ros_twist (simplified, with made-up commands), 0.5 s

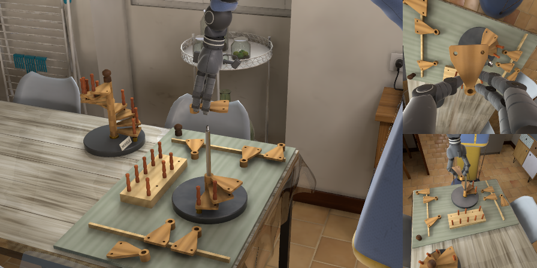R 740 -66 1071, 14 12 -98, -45 89 5, 27, tips 0 -25 176, 15 26 178, -15 23 178. Base. Camera -166 1087 1735, 55 -69 -46, -79 -61 -3

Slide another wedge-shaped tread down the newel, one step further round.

twist: {linear: {x: -0.109, y: 0.039, z: -0.006}, angular: {x: 0.07, y: 0.03, z: 0.00}}
gripper: {position: 0.012}
thumb: {thumb_x: 0.000, thumb_y: 0.000, thumb_z: 0.000}
index: {index_x: 0.000, index_y: 0.000, index_z: 0.000}
middle: {middle_x: 0.000, middle_y: 0.000, middle_z: 0.000}
cmd_vel: {linear: {x: 0.000, y: 0.000}, angular: {z: 0.000}}
